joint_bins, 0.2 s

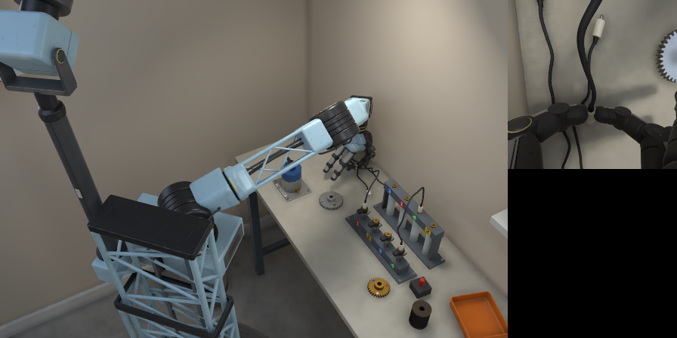R joints 47 73 44 70 126 -67 51, 769 -347 39, -17 -4 -98, -69 72 9, 6, tips 0 -18 156, 30 118 163, 0 12 158, -30 119 162. Torso joints 634. Base. Camera -743 -604 1523, 65 31 -70, 36 -93 -7

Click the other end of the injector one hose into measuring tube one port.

129 125 129 129 129 126 127 0 128 129 128 128 124 131 128 127 128 128 124 131 128 128 128 128
